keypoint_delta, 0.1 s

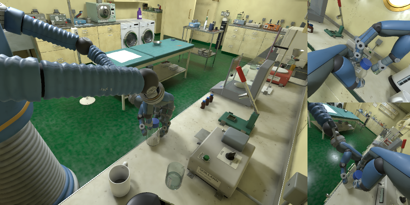R 36 516 611, 0 100 0, 49 0 87, 52, tips 26 36 198, 37 113 200, 7 114 200, -22 115 194. L 37 591 614, 6 47 -88, -100 0 -7, 61, tips 26 -31 198, 37 -117 199, 7 -119 200, -22 -113 193. Camera 1541, 4 56 83, 100 -6 0

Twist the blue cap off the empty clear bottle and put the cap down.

R502499501490501513509501488t500499500i500500500m500501500r500500500 L492501500533499498501499506t499473494i500515497m500509498r500502500
